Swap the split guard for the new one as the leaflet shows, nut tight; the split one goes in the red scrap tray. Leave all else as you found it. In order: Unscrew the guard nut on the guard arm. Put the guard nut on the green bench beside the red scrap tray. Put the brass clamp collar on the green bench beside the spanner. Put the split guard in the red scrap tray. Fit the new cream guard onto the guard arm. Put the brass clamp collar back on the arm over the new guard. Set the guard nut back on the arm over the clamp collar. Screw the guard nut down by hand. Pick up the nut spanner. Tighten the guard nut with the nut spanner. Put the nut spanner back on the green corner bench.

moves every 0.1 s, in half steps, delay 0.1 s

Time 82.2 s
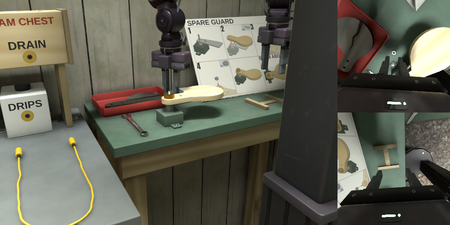C521 R580553482500600500542500409064e640440473 L501571473500600500587500451023e455467426

L499516497
hold
hold
hold
L499508497
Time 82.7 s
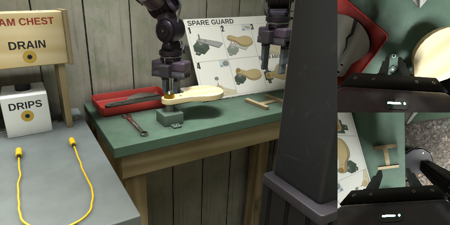C521 R580553482500600500542500409064e640440473 L501574473500600500587500450023e456468426

L499518497
L499524497
L501522498
L501518498
L499514497
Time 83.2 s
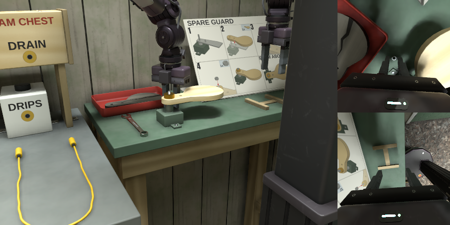C521 R579553482500600500542500409064e640440473 L501580473500600500587500450023e459470426

L497508496
L499504497
hold
hold
L499498497499500502477
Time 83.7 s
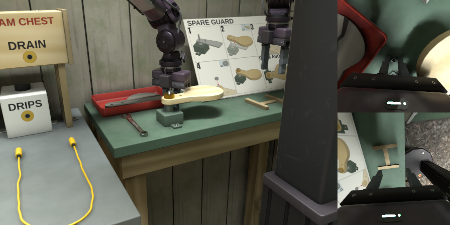C521 R579553482500600500542500409064e640440473 L501582473500600500587500450023e460471426

hold
hold
hold
hold
hold
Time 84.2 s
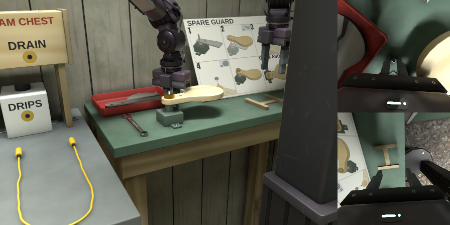C521 R580553482500600500542500409064e640440473 L501582473499600500587500450012e460471426

hold
hold
L499484497
L500466496
L497442496
L497422496e471462506
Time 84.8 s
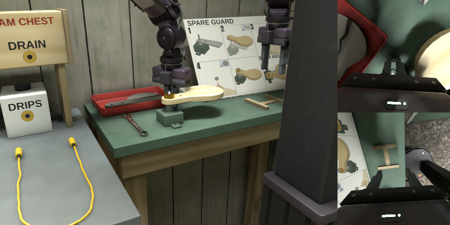C521 R580553482500600500542500409064e640440473 L501576473499600500587500450012e456468426

L499408493500496500500e469456505
L499408484500486500500e466462497
L496436458498464499500
L494472435498444499500
L492494425500434500500e464502469
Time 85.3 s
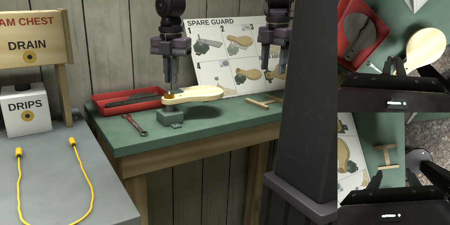C521 R580553482500600500542500409064e640440473 L501556469500600500593500463012e448461424

L491502427500436500500e468498474
L494502444500448500500
L498502459498464499500
L499500479500480500500
L498500490500494500500
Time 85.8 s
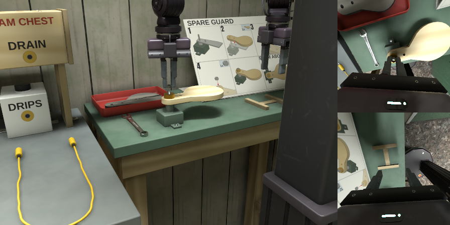C521 R579553482500600500542500409064e640440473 L499556453500600500599500513012e440463416

hold
hold
L501502498
L501506498
L501508498
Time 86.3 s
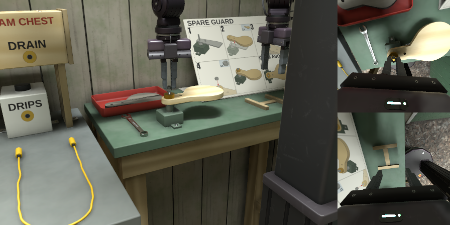C521 R579553482500600500542500409064e640440473 L499557452500600500599500516012e440463415

L498508499
L497508496
L499508497
L499504497
hold
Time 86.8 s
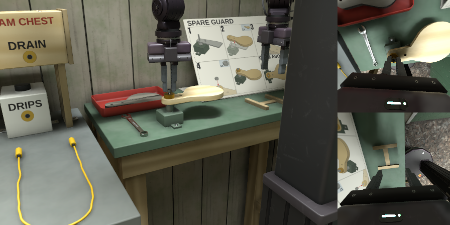C521 R579553482500600500542500409064e640440473 L499558453500600500599500516012e441464415

hold
L499502497500544500500
L499502497500586500500
L499502497500600500500e502472519
L499502497500604500500
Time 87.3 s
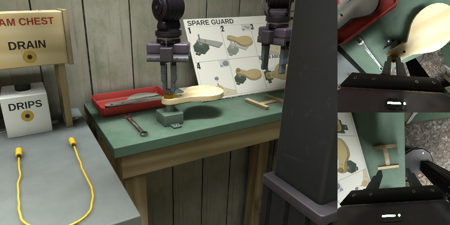C521 R579553482500600500542500409064e640440473 L499558453500600500594500466012e441461418

L499502497500604500500
L499502497500604500500e506474519
L499502497500604500500
L499502497500602500500
L499502497500604500500e510470520
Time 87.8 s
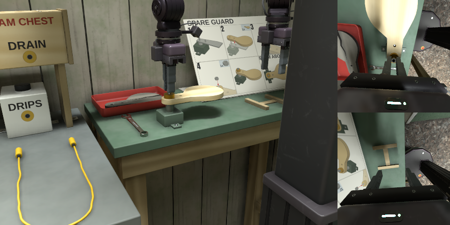C521 R580553482500600500542500409064e640440473 L499559452500600500533500405012e441455421

R499498497 L499502497500604500500
L499502497500602500500
L499502497500604500500e515468520
L498502499500604500500
L498502499500604500500
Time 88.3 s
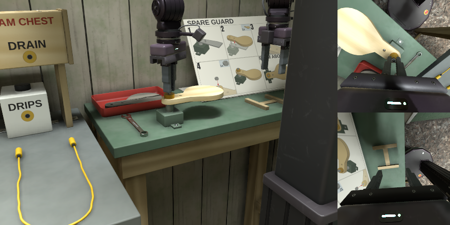C521 R580553482500600500542500409064e640440473 L499559452500600500439500421012e444447427

L498502499501602498500e510482512
L498502499501602498500e506492505
L498502499500604500500e504500502
L498502499500604500500e502502501
L500502500501602498500e500502500
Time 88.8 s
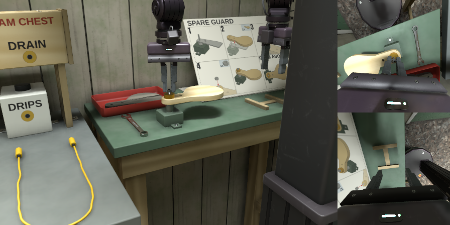C521 R579553482500600500542500409064e640440473 L499559452500600499400500507012e446442429

L500502500501602498500e499506497
L501502498501602498500e499506497
L501502498501602498500e502500501
L501502498500602500500e500502500
L501502498500604500500e502502501
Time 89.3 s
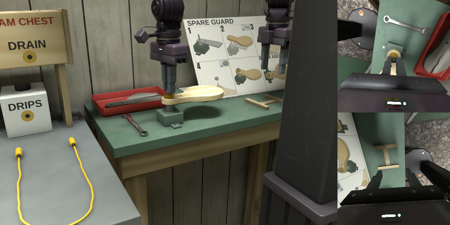C521 R579553482500600500542500409064e640440473 L499559452500600500450500586012e446442429

L501502498501602498500e500500500
L501502498501602498500e497506496
L501502498500602500500
L501502498500596500510
L501502498500560500508
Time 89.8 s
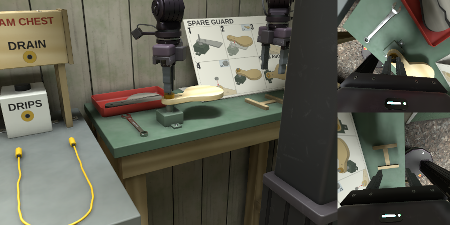C521 R579553482500600500542500409064e640440473 L499559452500600500543500590012e447441430

hold
hold
hold
hold
L500498496500494500500
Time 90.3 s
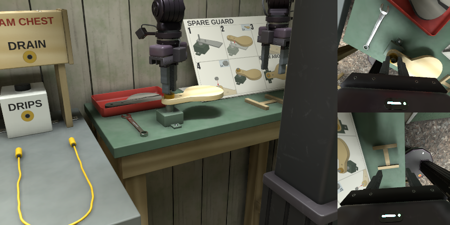C521 R579553482500600500542500409064e640440473 L499559453500600500558500581020e449439431

L500498496500456500500
L500498496501414498500
L497498496500398500500
L496498498500396500500
L499500497500396500500
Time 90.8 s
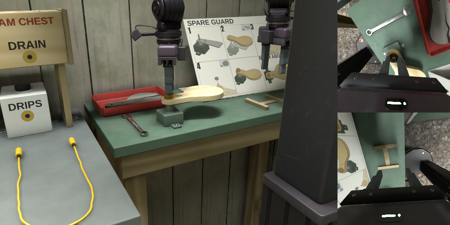C521 R579553482500600500542500409064e640440473 L499559452500600500499500600020e445444428

L499500497500396500500
L499498497502394501500
L499498497502394501500
L499500497500396500500
L499500497500396500500
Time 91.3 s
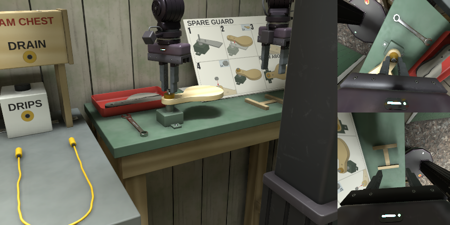C521 R580553482500600500542500409064e640440473 L499559452500600500410500544020e441455421

L499498497500396500500
L499498497502396501500
L499500497502394501500
L499500497500394500500
L499500497500396500500
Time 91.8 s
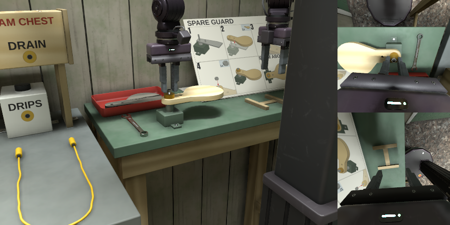C521 R580553482500600500542500409064e640440473 L499559452500600500410500456020e440462417

L499498497500396500500e503520490
L499498497500396500500
L499498497500396500500e502502501
L502500496500394500500e503496504
L501498498502394501500e502496505
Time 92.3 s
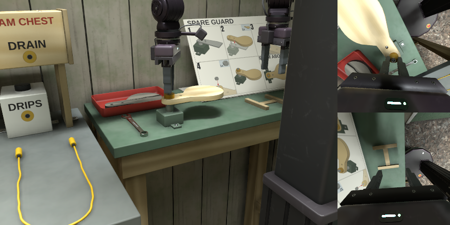C521 R579553482500600500542500409064e640440473 L499559452500600500489500401020e440466414

L499500497500396500500e502500501
L499498497500396500500e501498503
L499498497500394500500e501500503
L499500497500396500500e501498503
L499498497500396500500e502500501
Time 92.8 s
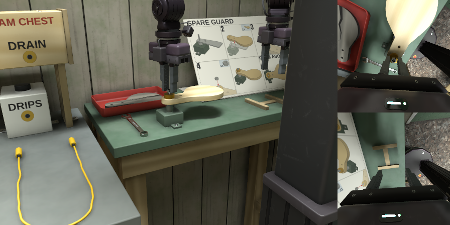C521 R579553482500600500542500409064e640440473 L499559452500600500584500446020e441466414

L499498497500402500500e500494504
L499500497500440500500
L499498497500480500500
hold
L499498497500500500480
